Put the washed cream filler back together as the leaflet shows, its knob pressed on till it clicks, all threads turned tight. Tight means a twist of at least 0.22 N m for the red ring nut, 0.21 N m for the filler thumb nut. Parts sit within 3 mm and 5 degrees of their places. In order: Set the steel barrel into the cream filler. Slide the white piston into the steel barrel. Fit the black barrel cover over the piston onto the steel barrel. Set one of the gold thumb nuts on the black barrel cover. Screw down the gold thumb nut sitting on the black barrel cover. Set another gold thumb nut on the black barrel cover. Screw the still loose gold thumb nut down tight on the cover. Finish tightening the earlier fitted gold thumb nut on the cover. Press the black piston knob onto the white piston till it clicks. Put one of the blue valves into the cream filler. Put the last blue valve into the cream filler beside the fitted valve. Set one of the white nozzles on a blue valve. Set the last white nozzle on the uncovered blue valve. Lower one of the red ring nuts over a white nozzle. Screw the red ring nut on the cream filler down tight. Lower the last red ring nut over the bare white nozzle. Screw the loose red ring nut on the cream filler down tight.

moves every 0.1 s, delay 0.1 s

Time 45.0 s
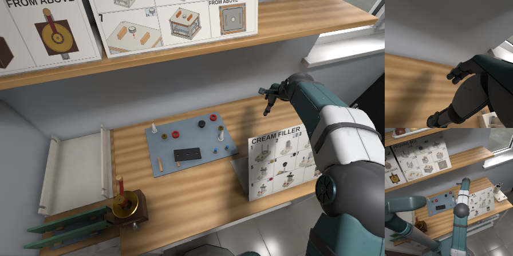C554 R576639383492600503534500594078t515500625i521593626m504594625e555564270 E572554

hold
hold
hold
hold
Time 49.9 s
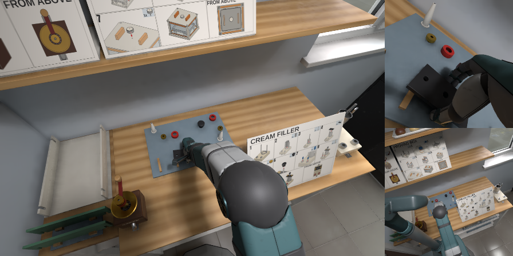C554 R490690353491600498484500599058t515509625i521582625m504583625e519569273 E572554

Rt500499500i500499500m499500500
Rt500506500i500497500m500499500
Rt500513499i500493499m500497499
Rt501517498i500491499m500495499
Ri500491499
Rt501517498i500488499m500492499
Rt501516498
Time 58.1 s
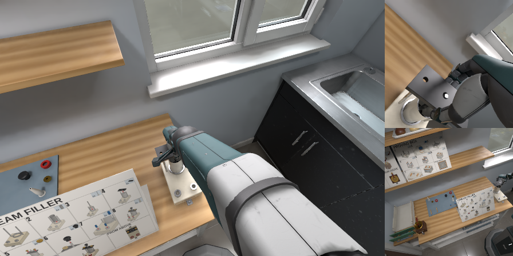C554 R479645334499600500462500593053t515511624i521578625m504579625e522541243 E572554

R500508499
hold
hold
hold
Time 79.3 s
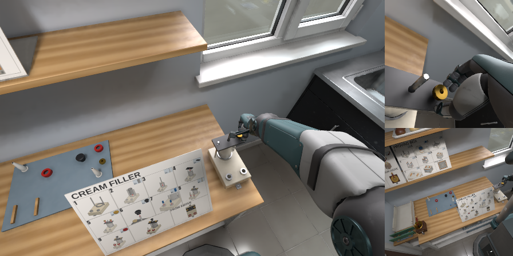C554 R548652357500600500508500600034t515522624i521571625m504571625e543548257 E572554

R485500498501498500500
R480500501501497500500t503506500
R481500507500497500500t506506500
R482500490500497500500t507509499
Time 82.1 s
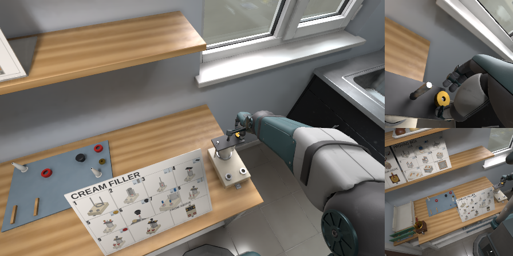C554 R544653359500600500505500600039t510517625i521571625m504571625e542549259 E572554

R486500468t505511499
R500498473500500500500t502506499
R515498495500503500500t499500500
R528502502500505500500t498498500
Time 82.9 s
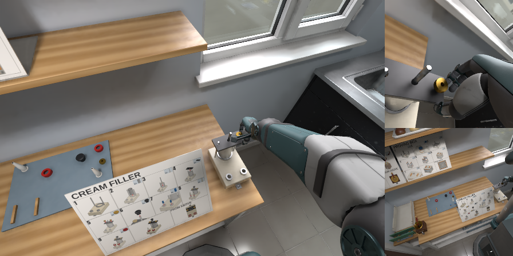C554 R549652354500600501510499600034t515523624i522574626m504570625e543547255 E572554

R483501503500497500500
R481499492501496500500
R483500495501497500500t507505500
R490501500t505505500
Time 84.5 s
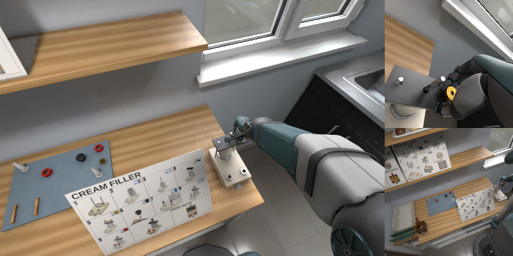C554 R544653352500600500506500600036t515523624i522572626m504575626e542546253 E572554

R508500528500501500500m500499500
R492501523500498500500
R483501504500497500500m500502501
R481499501501496500500t504504500
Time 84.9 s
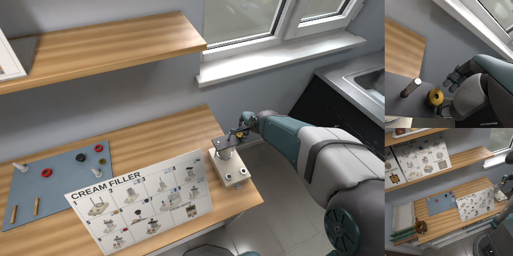C554 R548653359500600500508500600037t511519624i521571625m504570625e543549258 E572554

R481500507500497500500t508505500
R482501490500497500500t508507500
R486500468t507512499
R500498473501500500500t502506500
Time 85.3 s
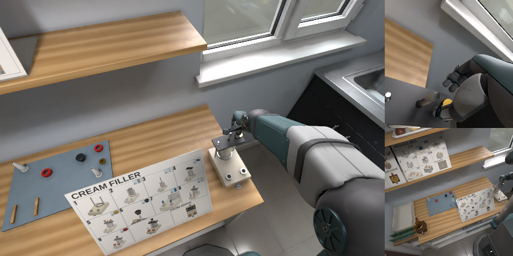C554 R541653358500600500503500600037t515519625i521571625m504571625e541549257 E572554

R515499496500503500500t499501500
R528502502499506500500t498498500m499493498
R534501497500507500500t498498500m499492498
R523499509500504500500i499499500m500494498
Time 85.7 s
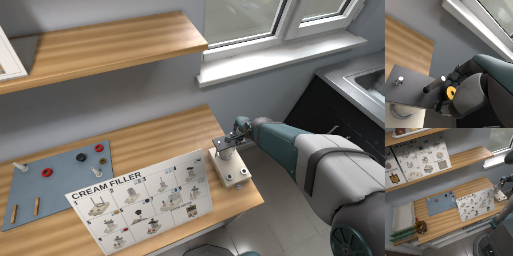C554 R544653352500600500506500600034t517524624i522572626m504575626e542546253 E572554

R508500527i499494499m500499500
R492501523499498500500
R483501504500496500500m500502501
R480499501501496500500m500501500
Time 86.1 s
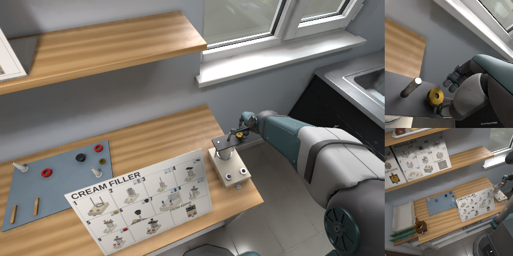C554 R548653359500600499509501600037t512519625i521571625m504570625e543549258 E572554

R481500507501497500500t507505500i500501500
R482500491501497500500t507507500
R486500468t505511499
R500499473500500500500
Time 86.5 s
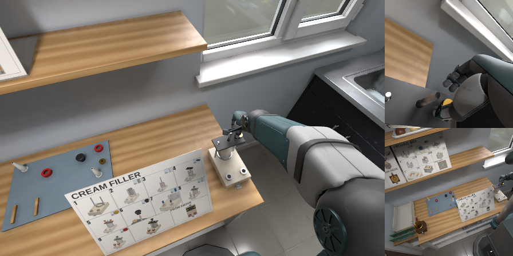C554 R541653358500600500503500600037t515519625i521571625m504571625e541549257 E572554

R515499495500503500500t500501500
R528502502499506500500t498498500m500492498
R534501497499507500500m499492498
R523499509500504500500m499494499
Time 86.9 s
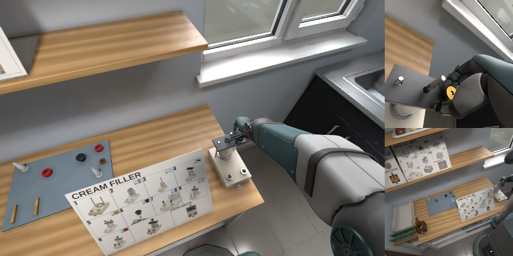C554 R544653352500600500506500600035t517524624i521573625m504575626e542546253 E572554

R508500528500501500500i499494499m500499500
R492501523500498500500i500497500m500501500
R483501504500497500500
R480499500501496500500
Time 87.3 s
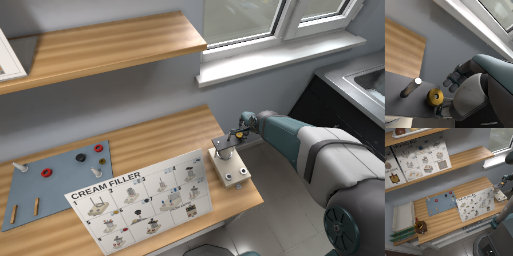C554 R548653359500600500509500600037t512519624i521571625m504570625e543549258 E572554

R481500507500496500500t508505500
R482501491500497500500t508507500
R486500468t506511500
R500499473t503507500
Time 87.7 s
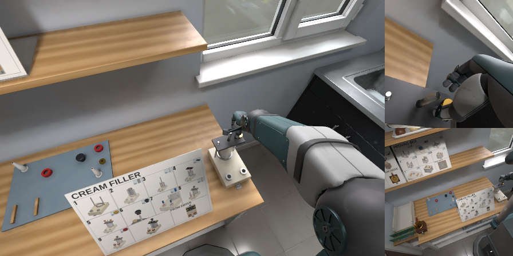C554 R541653358500600500503500600037t515519625i521571625m504571625e541549257 E572554

R515499495500503500500t501503500
R528502502499506500500t498499500
R534501496500507500500t497497500m499492499
R523499509500504500500t497496500m500494499
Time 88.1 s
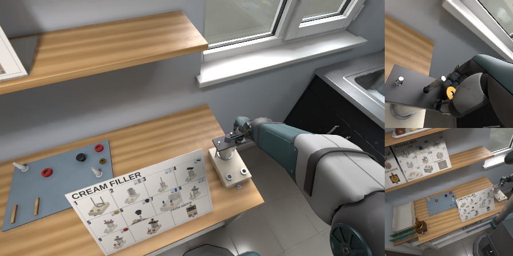C554 R544653352500600500506500600032t518526624i522572626m504575625e542546253 E572554

R508500527500501500500m500499500
R493501523499498500500
R483501502500496500500
R481499492501496500500t504504500
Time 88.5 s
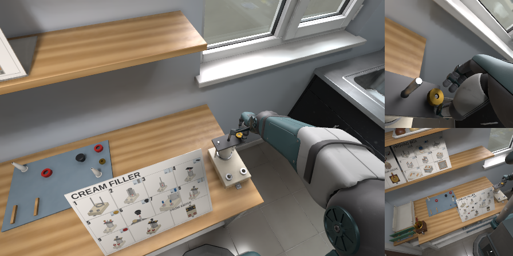C554 R548654359500600499509501600037t512518625i521571626m504570625e543549258 E572554

R483499494501497500500t507505500m500501500
R490500499t505505500
R496500500t502503500
Rt499500500
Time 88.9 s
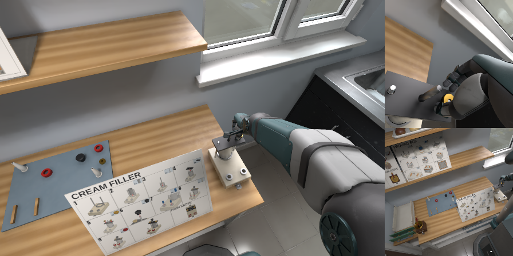C554 R542653357500600500504500600034t516522625i521571626m504571625e541548257 E572554

hold
R499500497
R493500485500499500500
R489499475500498500500
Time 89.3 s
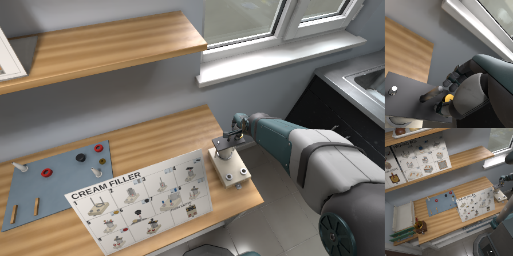C554 R541653356500600500504500600034t515523624i521571626m504571625e541547255 E572554

R500499486500500500500
R515500502499503500500
R529501502499505500500m500493499
R534501496500506500500m499492499
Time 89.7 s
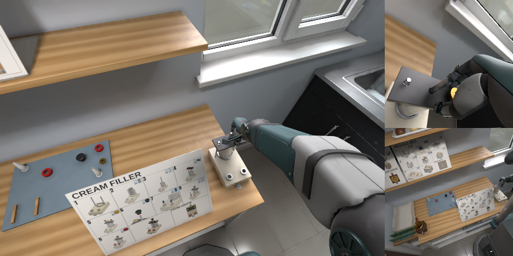C554 R543653353500600500505500600036t515523624i521571626m505576626e542546254 E572554

R523500509i499499500m499493499
R508500527500501500500i499493499m500498500
R492501522500498500500m500501500
R483501504500497500500i500499500m500502500
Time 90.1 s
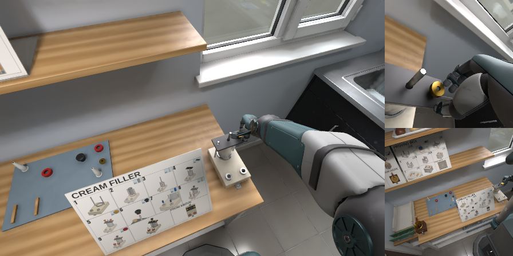C554 R549653358500600500509500600033t515523625i521572626m504569625e544549258 E572554

R481499501500497500500
R481500507500497500500t507505500i500501500m500501500
R482500491500497500500t507507499
R485500468501497500500t506511499
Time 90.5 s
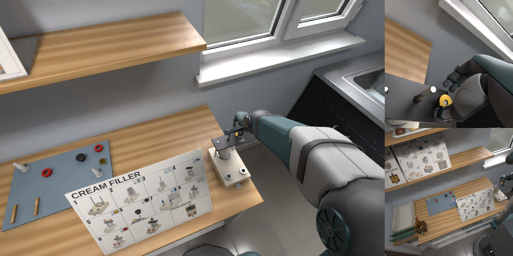C554 R542653360500600500505500600041t513515625i521571626m504571625e541550259 E572554

R500499473501500500500t503506499
R515499495500503500500t499501500
R529502502499506500500t498498500m499493498
R534501497500507500500m499491498
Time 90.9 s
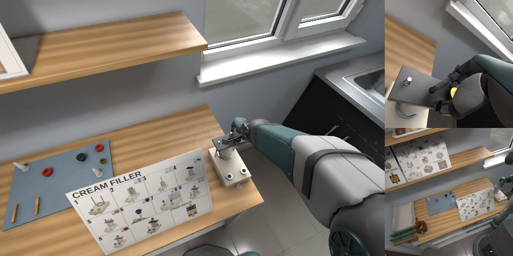C554 R541653352500600501504499600035t518525624i521571625m505578627e541546254 E572554

R523499509
R508499527500501500500t499499500i499493499m500499500
R493501523499498500500
R483501505499497500500i500499500m500502500
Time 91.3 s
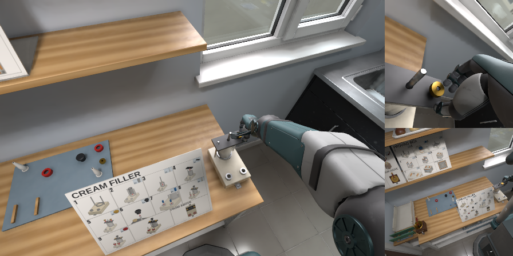C554 R549653357500600501509499600033t516523624i521572625m504569625e544549258 E572554

R480499501501496500500t503504500
R481500506501497500500t507505500m500501500
R482501490500497500500t507507500
R486500468500498500500t505511500
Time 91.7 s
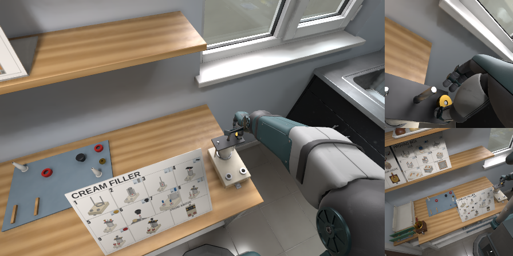C554 R541653359500600500504500600040t514517625i521571625m504571625e541549257 E572554

R500498473501500500500t502505500
R515499496501503500500t500501500
R529502502499506500500t498498500m499493499
R535501497499507500500m499491498
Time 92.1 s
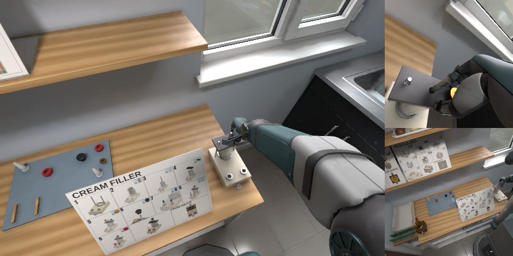C554 R541653352500600501504499600035t517525624i521571625m505578626e541546254 E572554

R523499509m500493499
R508500527500501500500t499499500m500498500
R492501522500498500500m500501500
R483501504500497500500m500502500
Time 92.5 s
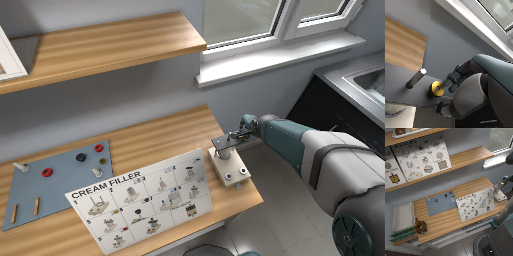C554 R549653358500600500509500600032t515523624i521572625m504569625e544549258 E572554

R480499501501496500500
R481500507501497500500t507504500
R482500491500497500500t508507500
R486500468500498500500t507511499
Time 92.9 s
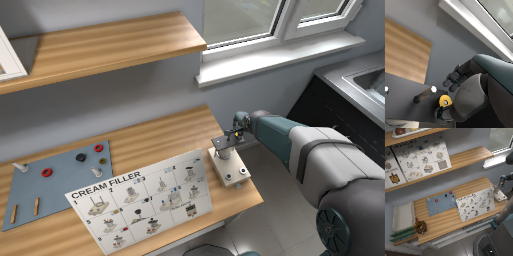C554 R542653360500600500504500600041t512515625i521571625m504571625e541550259 E572554

R500499473500500500500t504508499
R515499496500503500500
R528502509499505500500t498499500
R534501506500506500500t497497500m499492498
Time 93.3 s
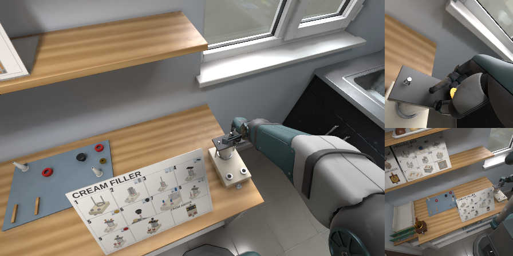C554 R541653353500600501504499600033t518526624i521571625m505577626e541546254 E572554

R523499500500505500500
Rt498497500m500499500
R501500501500500500500m500501501
hold
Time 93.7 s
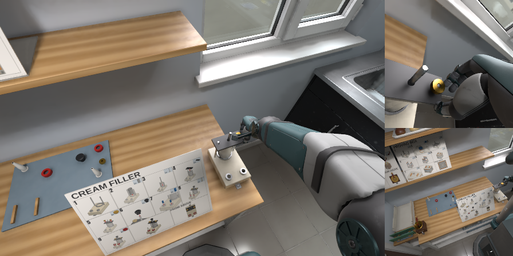C554 R549653354500600500510500600032t516523624i521571625m504570625e544547255 E572554

hold
hold
R501499500
R501499499
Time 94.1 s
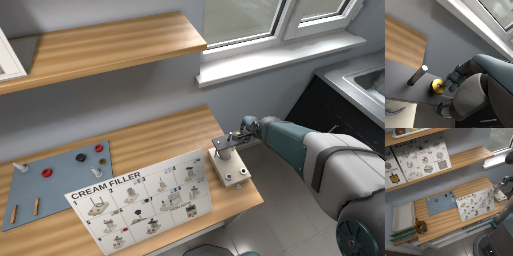C554 R550653354500600500510500600034t515522624i521571625m504571626e544547255 E572554

hold
hold
hold
R500500494
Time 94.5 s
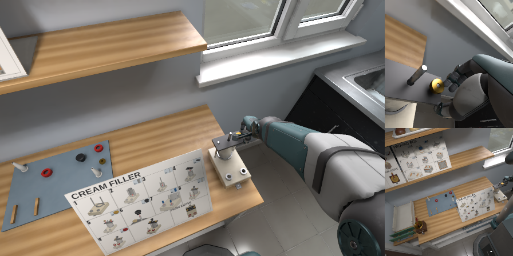C554 R550653353500600500510500600034t515522624i521571625m504571626e544547255 E572554

R498500489
R487500496500498500500
R475500505500495500500
R468501500500494500500
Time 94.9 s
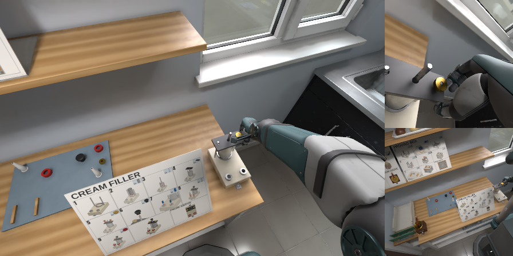C554 R547653352500600501508499600037t515522624i520576626m504571626e543546253 E572554

R472500493500495500500i501493499
R488500511i500497500
R505501533499501500500i499500500m501492498
R514501525499503500500i500501500
